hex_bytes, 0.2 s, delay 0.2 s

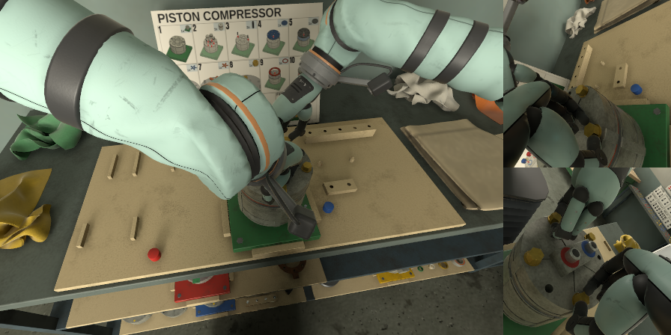R 58 296 296, -1 100 0, -89 -1 -46, 4, tips 15 26 90, 15 48 91, 5 36 59. L 45 298 198, 0 100 0, -57 0 -82, 7, tips 14 -25 91, 15 -53 92, 5 -36 62. Base. Head -1 37. Camera 460, 0 78 63, 100 0 0

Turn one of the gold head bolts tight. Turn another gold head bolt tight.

7F57F680B80A803D19FFF8008008008008008008008017F38097F98057F37F8D0BFFF7FF7F17F980280C7FA8017FE7E8800800800800800
